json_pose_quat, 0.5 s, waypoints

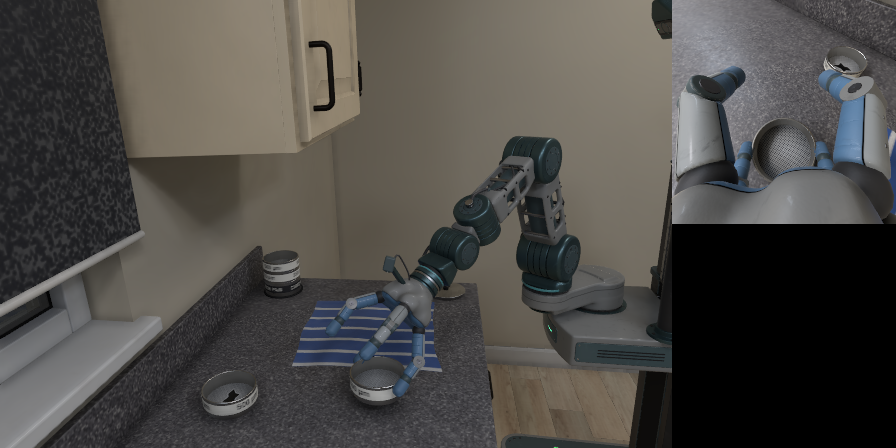R 563 544 103, 58 61 -54, 25 -76 -60, 136, tips 0 -75 160, 69 0 161, 0 81 159, -81 0 159. Base. Camera 416 1273 572, 23 -93 -29, -97 -23 -6
{"arm": {"position": [0.563, 0.544, 0.103], "rotation": [0.345, -0.877, -0.012, -0.333], "gripper": 0.136, "thumb": [0.000, -0.075, 0.160], "index": [0.069, 0.000, 0.161], "middle": [0.000, 0.081, 0.159], "ring": [-0.081, 0.000, 0.159]}, "base": [0.000, 0.000, 0.000]}

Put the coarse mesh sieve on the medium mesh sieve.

{"arm": {"position": [0.645, 0.404, 0.187], "rotation": [0.295, -0.874, 0.101, -0.374], "gripper": 0.121, "index": [0.070, 0.000, 0.161], "middle": [0.000, 0.070, 0.161], "ring": [-0.071, 0.000, 0.161]}}
